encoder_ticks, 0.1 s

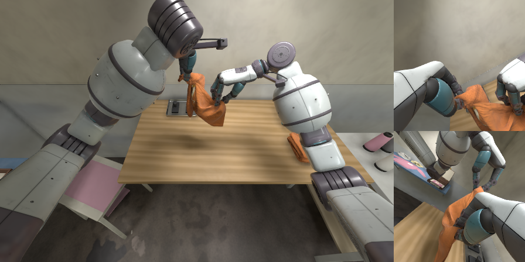R joints 64 28 -20 98 90 -89 -44, 700 -91 288, 2 35 -94, 5 94 35, 0, tips 20 47 154, 32 65 156, 6 62 153. L joints 80 22 -44 121 20 -112 55, 710 35 399, 24 2 -97, -97 -10 -24, 1, tips 19 -49 151, 29 -71 154, 6 -71 154. Torso joints 489. Base. Head 0 48. Camera 189 0 672, 67 0 -74, 0 -100 0
2772,2365,1817,3159,3075,1040,1543,0,20,47,154,32,65,156,6,62,153,2962,2300,1550,3419,2272,770,2668,1,19,-49,151,29,-71,154,6,-71,154,489,0,0,2048,2048,2594

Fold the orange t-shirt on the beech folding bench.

2758,2360,1819,3161,3069,1056,1537,0,25,78,141,28,43,146,7,56,150,2962,2300,1550,3419,2271,770,2668,0,25,-71,142,29,-55,147,7,-63,150,489,0,0,2048,2048,2594
